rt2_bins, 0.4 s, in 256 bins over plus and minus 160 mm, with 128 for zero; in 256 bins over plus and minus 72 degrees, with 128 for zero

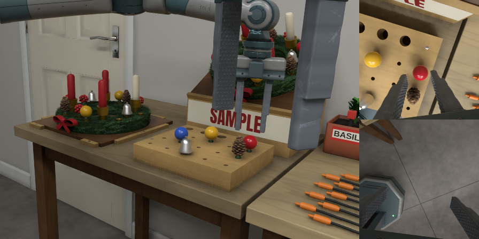R 456 -394 268, 0 0 -100, 0 -100 0, 128. L 741 34 112, -1 0 -100, 83 -55 0, 47. Base. Camera 244 -697 358, 38 89 -26, 92 -38 4

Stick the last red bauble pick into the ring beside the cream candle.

0 128 128 128 128 128 128 0 128 128 123 128 128 128 161 128 128 128
